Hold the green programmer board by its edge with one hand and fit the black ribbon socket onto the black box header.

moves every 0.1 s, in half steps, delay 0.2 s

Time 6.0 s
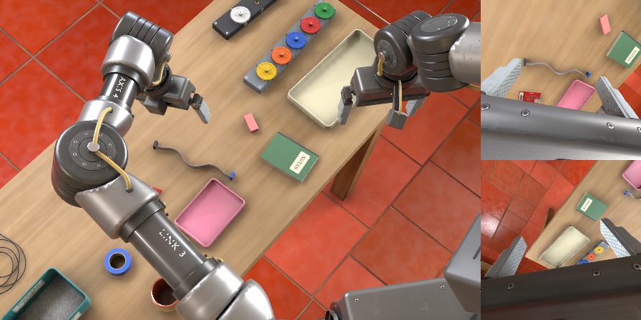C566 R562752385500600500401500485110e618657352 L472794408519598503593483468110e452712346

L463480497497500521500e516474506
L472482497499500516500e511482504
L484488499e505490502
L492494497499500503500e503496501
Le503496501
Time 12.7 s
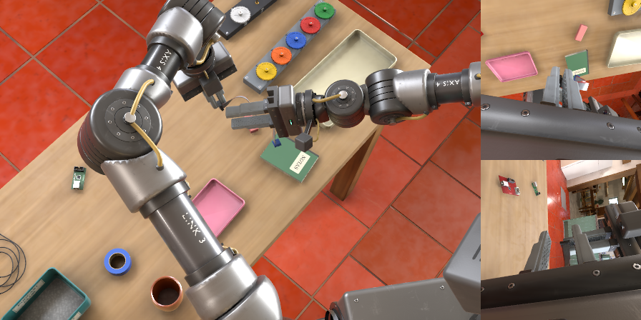C566 R499780398404527500473404506032e622732392 L494783408526596494585480548006e462705352

hold
hold
hold
hold
hold
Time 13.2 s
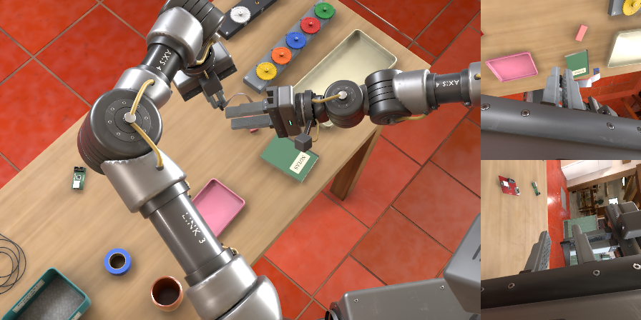C566 R499780398404527500473404506032e622732392 L494783408526596494585480548006e462705352

hold
hold
hold
hold
hold
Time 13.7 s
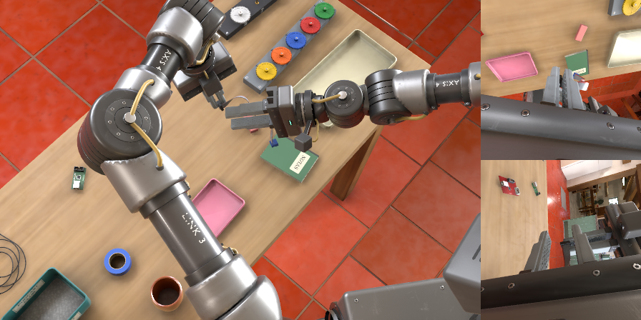C566 R499780398404527500473404506032e622732392 L494783408526596494585480548006e462705352

hold
hold
hold
hold
hold
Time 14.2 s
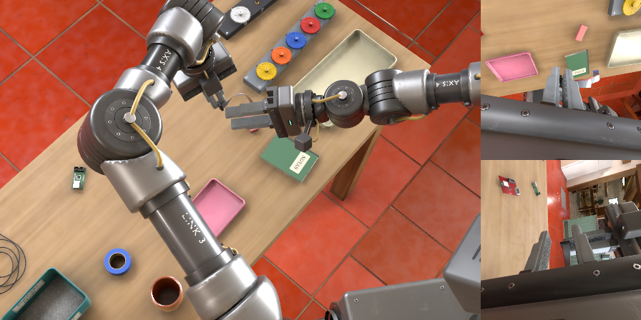C566 R499780398404527500473404506032e622732392 L494783408526596494585480548006e462705352

hold
hold
hold
hold
hold
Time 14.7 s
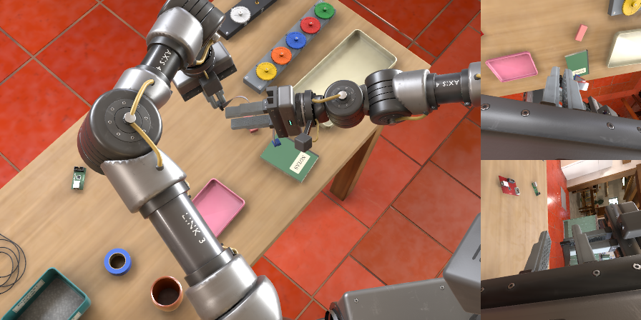C566 R499780398404527500473404506032e622732392 L494783408526596494585480548006e462705352

hold
hold
hold
hold
hold
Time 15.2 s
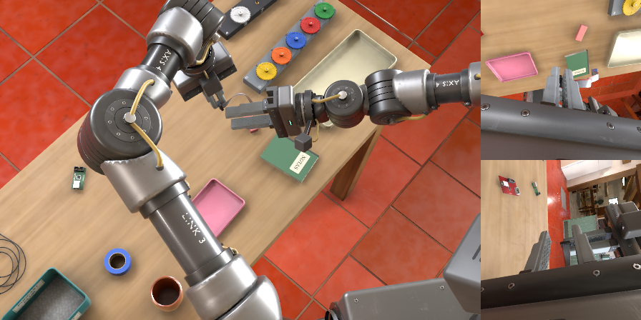C566 R499780398404527500473404506032e622732392 L494783408526596494585480548006e462705352

hold
hold
hold
hold
hold
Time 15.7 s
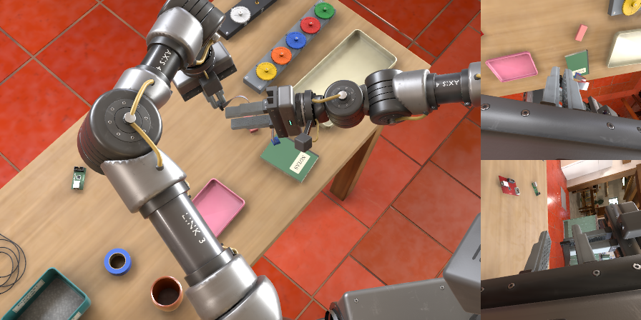C566 R499780398404527500473404506032e622732392 L494783408526596494585480548006e462705352

hold
hold
hold
hold
hold
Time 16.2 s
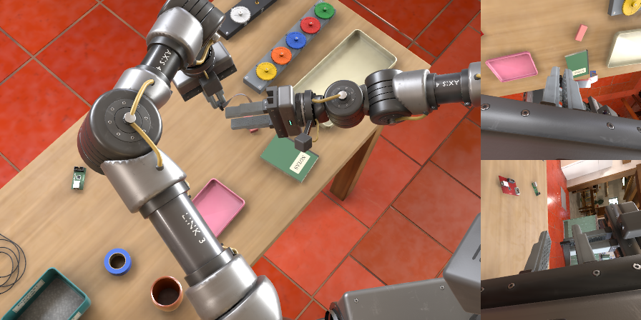C566 R499780398404527500473404506032e622732392 L494783408526596494585480548006e462705352

hold
hold
hold
hold
R494502507501500502500
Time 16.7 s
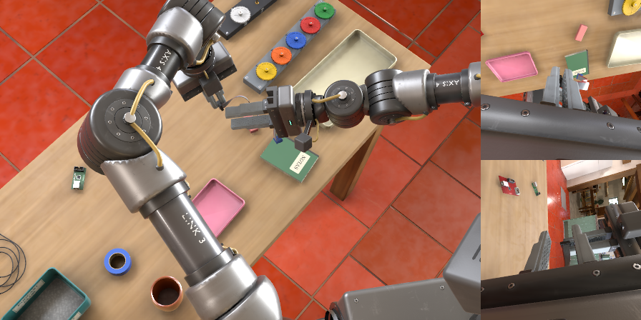C566 R499780398404527500473404506032e622732392 L494783408526596494585480548006e462705352

R487504515
R482504517
R482504519
R487504515501498502500
R491502513
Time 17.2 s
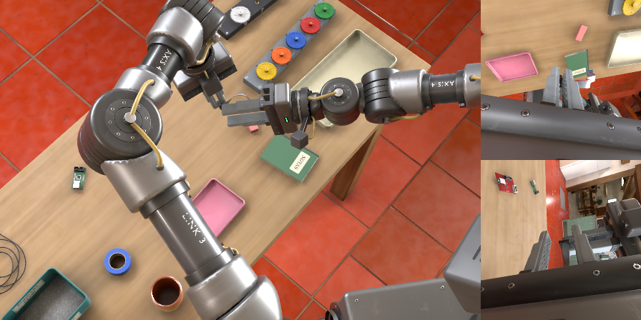C566 R497780400403526500474404506032e619734391 L494783408526596494585480548006e462705352

R496500506500500500500
R499500503
hold
hold
R500500500500500500468
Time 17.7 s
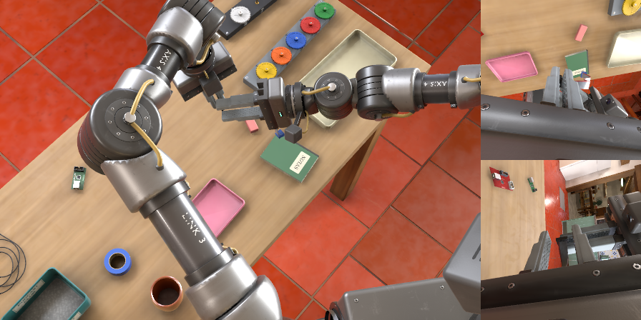C566 R495781403403526499474404506032e618735391 L494783408526596494585480548006e462705352

hold
hold
hold
hold
hold
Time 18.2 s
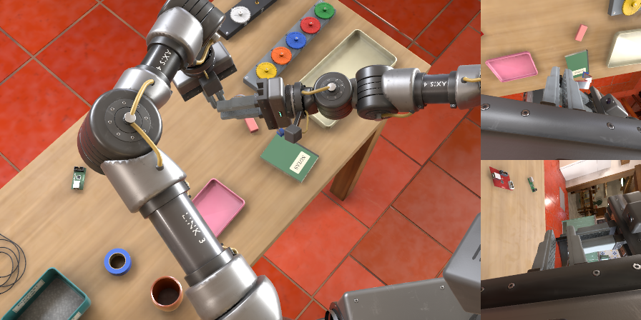C566 R495781403403526499474404506016e618735391 L494783408526596494585480548006e462705352

hold
hold
L500500500500500500516
hold
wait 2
L493494510
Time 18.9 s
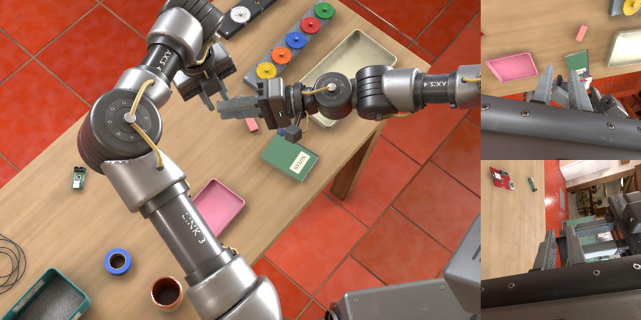C566 R495781403403526499474404506016e618735391 L494783408526596494585480548022e462705352

L479486525500502500500
L454488524504506503500
L423508505508512507500
R506496504495500498500 L401528482513518509518
R515492508488500493500 L398542466514520511500e437510450
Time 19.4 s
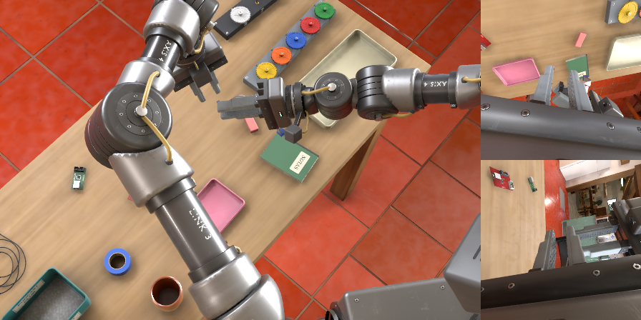C566 R495781403403526499474404506016e618735391 L486782411524597495588481544022e463704353

R533486518478498486500 L401548458514520511500e434512443
R548482526467496482500 L407548457514520511500e435518442
R558480535461496478500 L410546458515522513500
R558478535461496478500 L410548458515520513500
R556478531460496477500 L405548458514520511500e444536436
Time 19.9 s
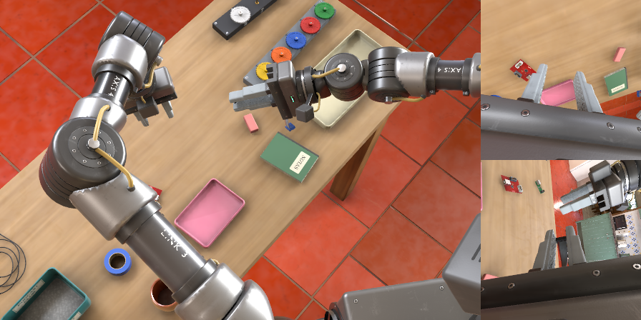C566 R504778408407536491463411526016e624729393 L460793402514599504596485525040e447708339

R558476530460496477500 L405550456514520511500e444546431
R556476531460496477500 L407548457514522511500e448550432
R559476532460496477500 L407548457515522513500e454542431
R558476530460496477500 L408550459514520511500e462534434
R559476532461496478500 L411558460514518511500e467540434
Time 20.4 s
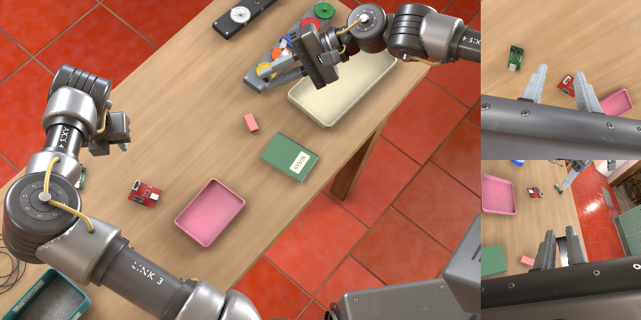C566 R519772416417548473445434552016e629723393 L436806391506599515600493505040e433718322

R556476531461496478500 L428558468511516510500e474544448
R556476531459496477500 L451556476508510507500e486538471
R548476528464496479500 L476538491e496520491
R541484523471496485500 L492520497503502501500e497512495
R529488515482498489500 L500502500e498498496
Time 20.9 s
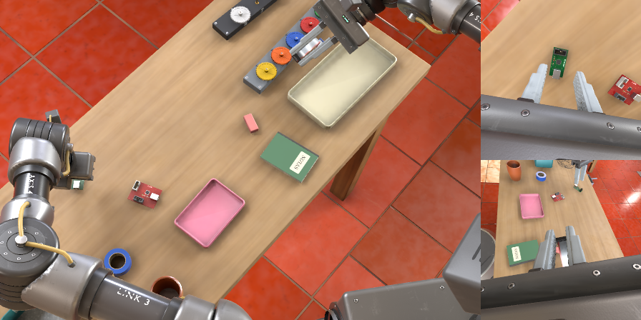C566 R533766424427550453434468568016e622723392 L421820383502597522600500493040e428727312

R513494505491498495500 Le499494498
hold
hold
hold
hold
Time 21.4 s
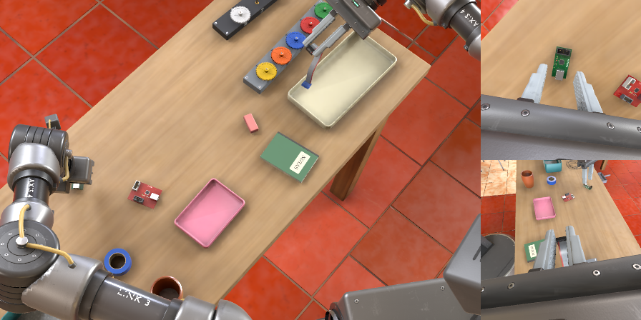C566 R537764426430549448432477569016e617726390 L420820383502597523600500492040e428727311

hold
hold
hold
hold
hold
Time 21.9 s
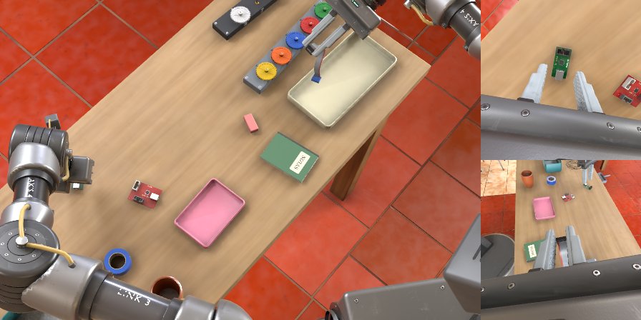C566 R537764426430549448432477569016e617726390 L420820383502597523600500492040e428727311

hold
hold
hold
hold
hold
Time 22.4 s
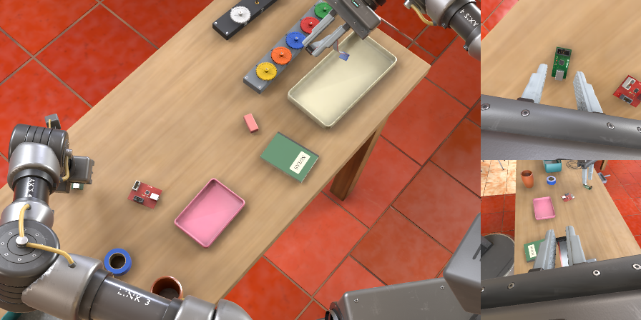C566 R537764426430549448432477569016e617726390 L420820383502597523600500492040e428727311

hold
hold
hold
hold
hold
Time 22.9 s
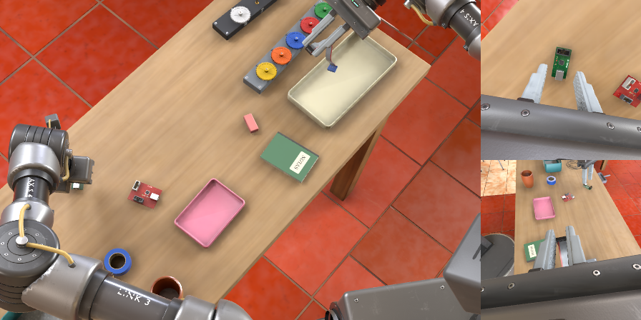C566 R537764426430549448432477569016e617726390 L420820383502597523600500492040e428727311

hold
hold
hold
hold
hold
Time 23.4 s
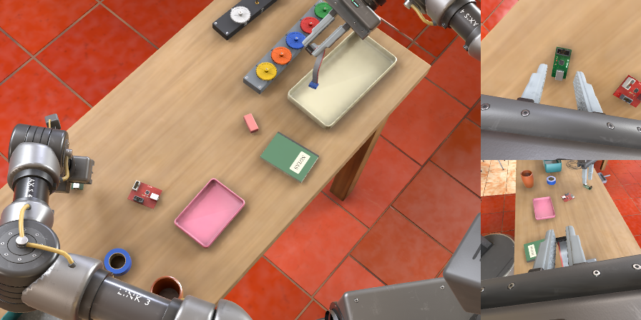C566 R537764426430549448432477569016e617726390 L420820383502597523600500492040e428727311

hold
hold
hold
hold
hold
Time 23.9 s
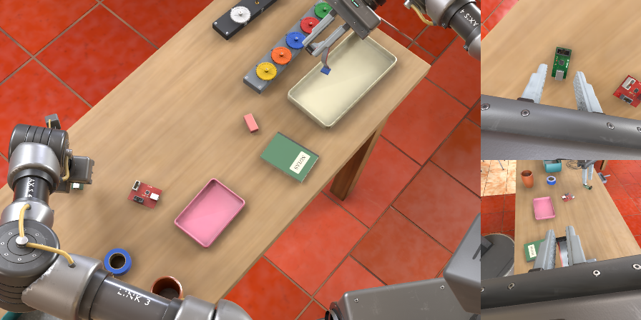C566 R537764426430549448432477569016e617726390 L420820383502597523600500492040e428727311

hold
hold
hold
hold
hold
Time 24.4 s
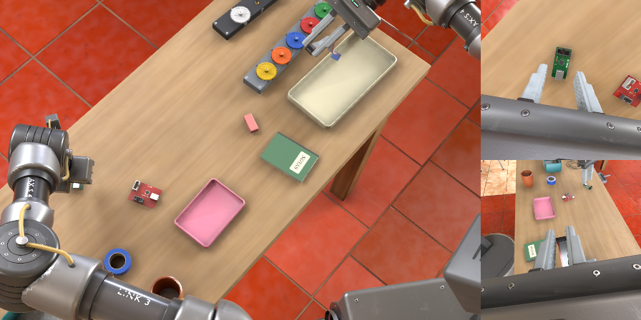C566 R537764426430549448432477569016e617726390 L420820383502597523600500492040e428727311

hold
hold
hold
hold
hold
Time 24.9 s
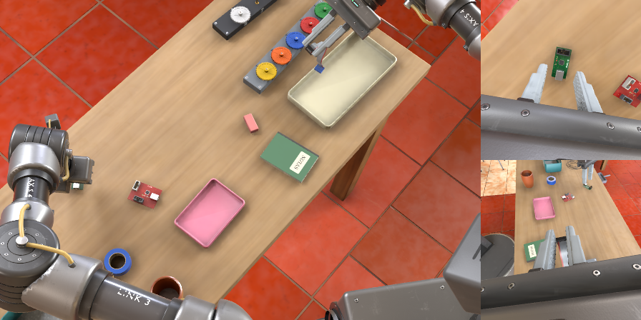C566 R537764426430549448432477569016e617726390 L420820383502597523600500492040e428727311

hold
hold
hold
hold
hold
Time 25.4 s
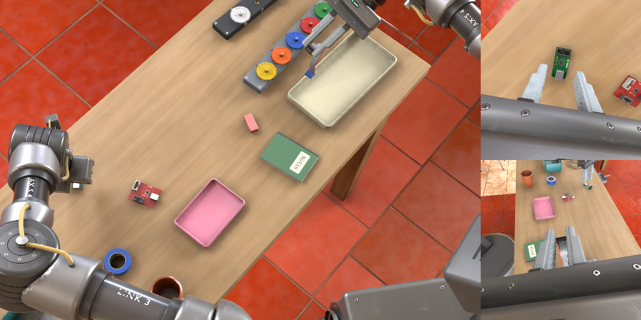C566 R537764426430549448432477569016e617726390 L420820383502597523600500492040e428727311

hold
hold
hold
L500502500
L501510502500498500500
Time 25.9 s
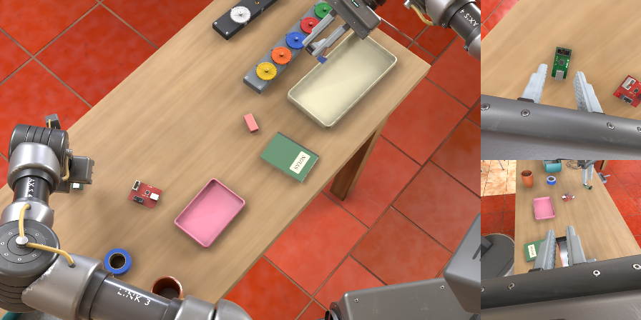C566 R537764426430549448432477569016e617726390 L420820383502597523600500492040e428727311

L502518504
L500526504500496500500
L500528504
L501526502
L501518502
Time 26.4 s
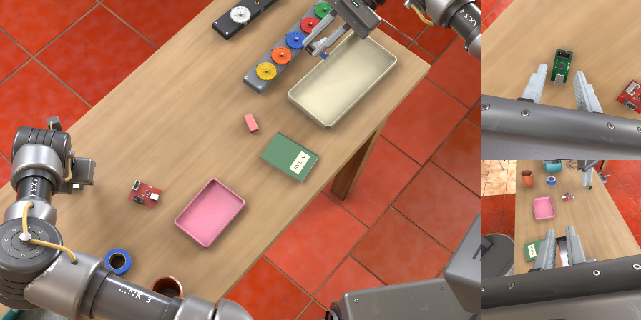C566 R537764426430549448432477569016e617726390 L420825384501597523600500495040e429730314

L500512500
L500510500
hold
hold
hold
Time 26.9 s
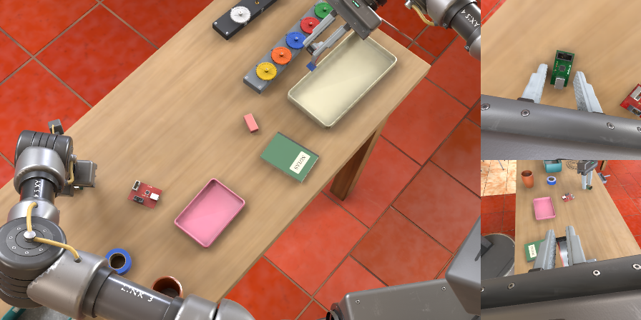C566 R537764426430549448432476569016e617726391 L421827384501597523600500495040e429731314

hold
hold
hold
L500506500498500501482
L500502500498500501460
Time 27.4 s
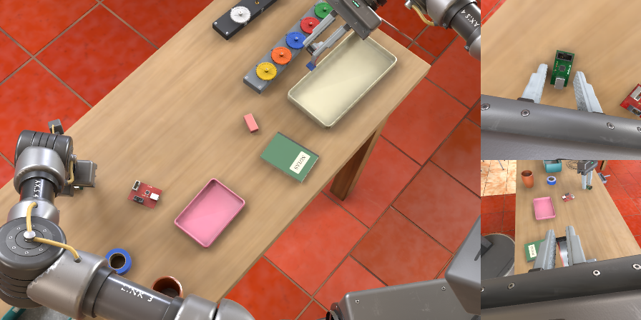C566 R537764426430549448432477569016e617726391 L421827384501597523600500495040e429731314

L500502500500500500500
hold
hold
hold
hold
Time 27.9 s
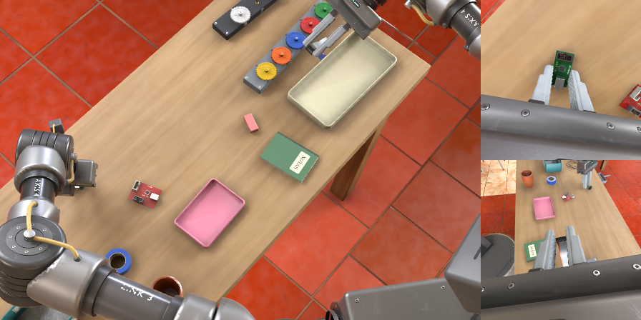C566 R537764426430549448432477569016e617726390 L421827384501597523600500495024e429731314

hold
hold
hold
hold
hold
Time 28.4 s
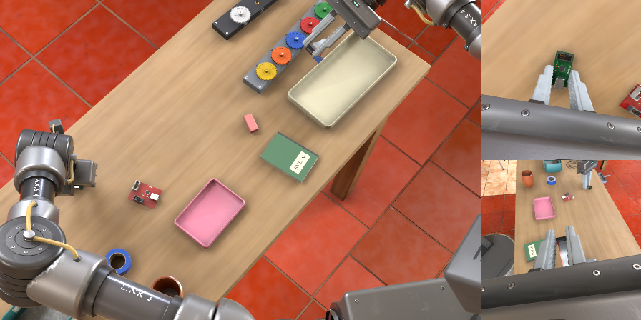C566 R537764426430549448432477569016e617726390 L421827384501597523600500495024e429731314

hold
hold
hold
hold
hold
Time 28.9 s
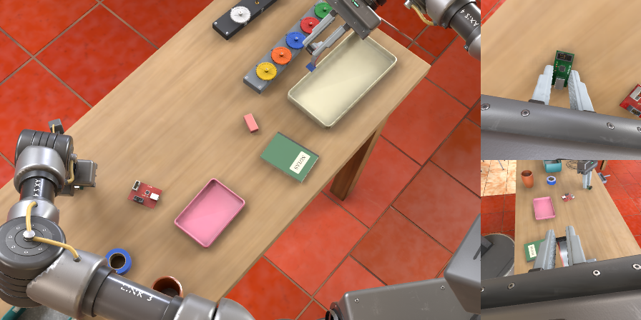C566 R537764426430549448432477569016e617726390 L421827384501597523600500495024e429731314

hold
hold
hold
hold
hold
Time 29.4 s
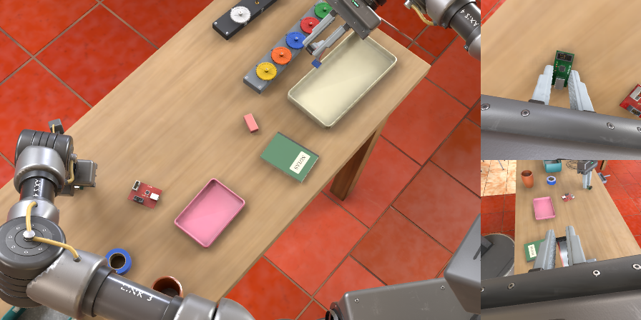C566 R537764426430549448432477569016e617726390 L421827384501597523600500495024e429731314

hold
hold
hold
hold
hold
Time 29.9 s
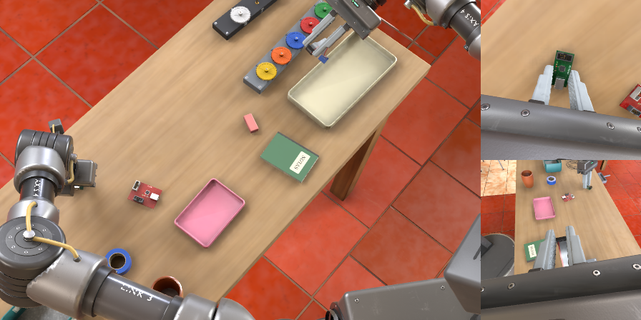C566 R537764426430549448432477569016e617726390 L421827384501597523600500495024e429731314

hold
hold
hold
hold
hold
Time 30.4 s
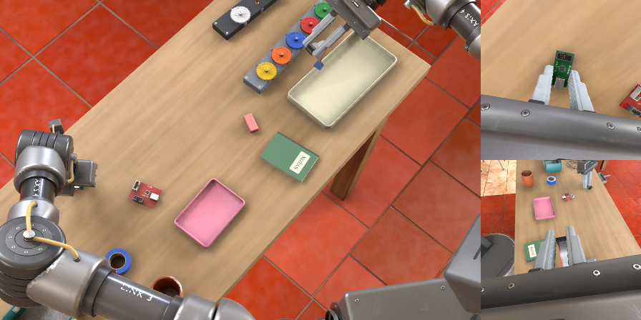C566 R537764426430549448432477569016e617726390 L421827384501597523600500495024e429731314

hold
hold
hold
hold
hold
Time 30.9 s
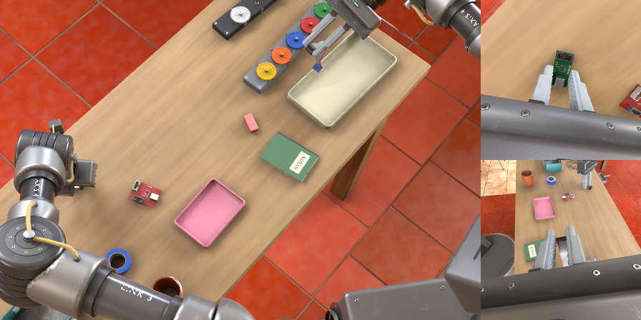C566 R537764426430549448432477569016e617726390 L421827384501597523600500495024e429731314

hold
hold
hold
hold
hold
